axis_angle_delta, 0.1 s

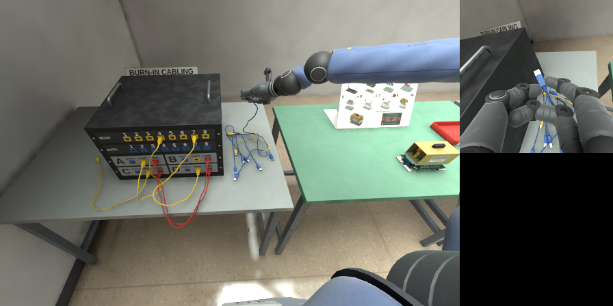R 876 -287 1104, 75 31 -59, 10 -93 -35, 0, tips 0 -1 169, 15 25 178, -15 -24 119. Base. Head -14 46. Camera 134 -27 1570, 67 -16 -73, -24 -97 0

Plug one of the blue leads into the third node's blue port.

position: 1.6 -0.6 3.8; rotation: -0.01 -0.30 -0.95 8.4; thumb: 0.0 1.7 -1.2; index: 0.0 -2.4 -0.9; middle: 0.0 -0.1 -0.1
base: 0.0 0.0 0.0
head: 0.1 0.0
